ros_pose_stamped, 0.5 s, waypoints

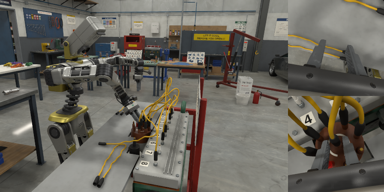R 481 4 84, 64 -14 -75, -23 -97 -1, 27. L 363 359 197, 0 0 -100, 11 -99 0, 41. Base. Camera 830 -1159 610, -26 92 -28, 96 27 2
right_pose: {position: {x: 0.4811, y: 0.0039, z: 0.0838}, orientation: {x: 0.930, y: -0.110, z: 0.349, w: 0.036}}
right_gripper: {position: 0.0268}
left_pose: {position: {x: 0.3632, y: 0.3586, z: 0.1970}, orientation: {x: -0.998, y: -0.056, z: 0.001, w: 0.000}}
left_gripper: {position: 0.0407}
base: {forward: 0.0000, left: 0.0000, turn_left: 0.000}

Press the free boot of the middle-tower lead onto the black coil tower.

right_pose: {position: {x: 0.4302, y: 0.0063, z: 0.1463}, orientation: {x: 0.935, y: -0.113, z: 0.333, w: 0.038}}
left_pose: {position: {x: 0.3629, y: 0.3586, z: 0.1969}, orientation: {x: -0.998, y: -0.056, z: 0.001, w: 0.000}}
